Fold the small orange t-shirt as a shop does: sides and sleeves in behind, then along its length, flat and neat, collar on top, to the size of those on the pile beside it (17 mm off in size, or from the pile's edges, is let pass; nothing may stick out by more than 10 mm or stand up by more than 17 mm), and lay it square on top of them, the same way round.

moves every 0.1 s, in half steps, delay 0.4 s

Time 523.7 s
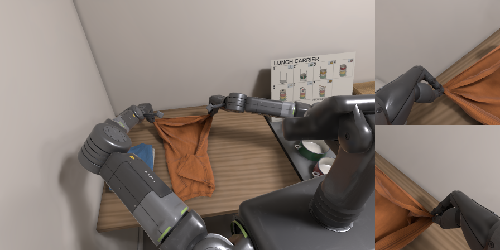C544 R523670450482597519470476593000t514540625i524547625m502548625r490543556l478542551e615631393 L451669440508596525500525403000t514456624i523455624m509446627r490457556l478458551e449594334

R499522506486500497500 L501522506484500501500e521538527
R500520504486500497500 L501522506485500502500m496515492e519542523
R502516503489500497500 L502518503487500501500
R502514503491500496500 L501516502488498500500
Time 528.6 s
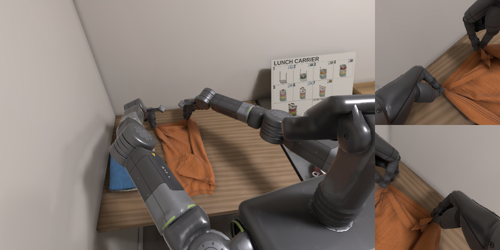C544 R492680457481598501462491592000t514540625i524547625m502548625r490543556l478542551e571628382 L451681443507600500499500400000t513456624i523454624m509446628r490457556l478458551e460608347

R497500495
R493500493
R489500490
R493500493
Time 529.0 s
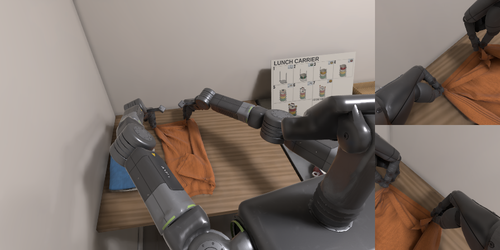C544 R492680456481598501462491592000t514540625i524547625m502548625r490543556l478542551e572628382 L451681443507600500499500400000t513456624i523454624m509446628r490457556l478458551e460608347

R493500493
hold
hold
hold
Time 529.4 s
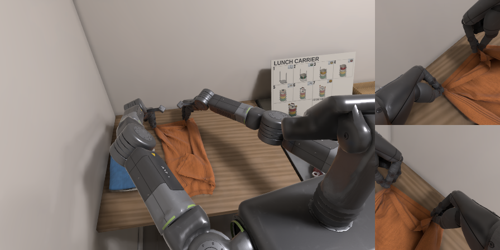C544 R491681456481598501462491592000t514540625i524547625m502548625r490543556l478542551e569628380 L451681443507600500499500400000t513456624i523454624m509446628r490457556l478458551e460608347

hold
Rt503520492i497493497m503492495l500500501
Rt502507497i500505501m503501498r500499502l500500503
R504496495503498501500t501492499i500514501m502513499r500499505l501498506
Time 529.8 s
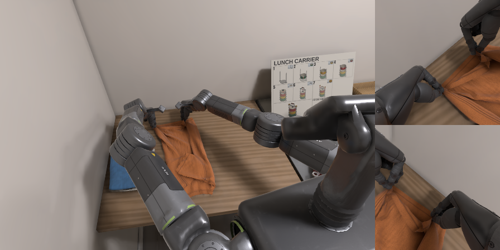C544 R489681456481598501462491592000t514540625i524547625m502548625r490543556l478542551e565627378 L451681443507600500499500400000t513456624i523454624m509446628r490457556l478458551e460608347

Rt500486500i499517501m501517500r500498506l501498507
R504498495t499483500i499517499m501517500l501498505
R504496495501500502500t499490500i499509499m501508500r500500502l501499503
R500494493t500497500i500503499m501502500r500500502
R501490494503500501500i500499500r500500502l500500501
